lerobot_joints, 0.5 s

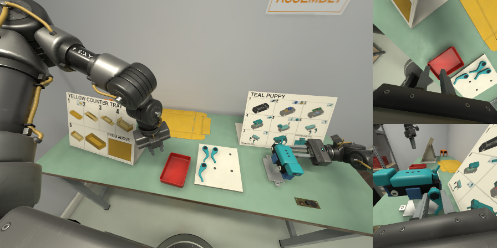R joints 73 49 -107 47 -4 87 -135, 590 -370 100, -1 97 -23, 98 5 18, 29. L joints 121 28 -115 136 -67 9 53, 402 202 182, 6 2 -100, 63 -78 2, 25. Torso joints 705. Base. Camera 131 20 606, 71 17 -68, 23 -97 0
{"right_j1.pos": 72.6, "right_j2.pos": 48.9, "right_j3.pos": -107.4, "right_j4.pos": 47.1, "right_j5.pos": -4.2, "right_j6.pos": 87.0, "right_j7.pos": -134.8, "right_grip.pos": 26, "left_j1.pos": 120.8, "left_j2.pos": 28.1, "left_j3.pos": -114.6, "left_j4.pos": 135.8, "left_j5.pos": -66.5, "left_j6.pos": 9.4, "left_j7.pos": 53.3, "left_grip.pos": 23, "t1.pos": 705.2, "forward.pos": 0.0, "left.pos": 0.0, "turn_left.pos": 0.0}

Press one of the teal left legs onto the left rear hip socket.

{"right_j1.pos": 72.2, "right_j2.pos": 48.7, "right_j3.pos": -107.4, "right_j4.pos": 45.1, "right_j5.pos": -3.9, "right_j6.pos": 88.7, "right_j7.pos": -134.8, "right_grip.pos": 17, "left_j1.pos": 120.7, "left_j2.pos": 27.8, "left_j3.pos": -114.6, "left_j4.pos": 135.6, "left_j5.pos": -66.5, "left_j6.pos": 9.4, "left_j7.pos": 53.4, "left_grip.pos": 23, "t1.pos": 705.3, "forward.pos": 0.0, "left.pos": 0.0, "turn_left.pos": -0.1}
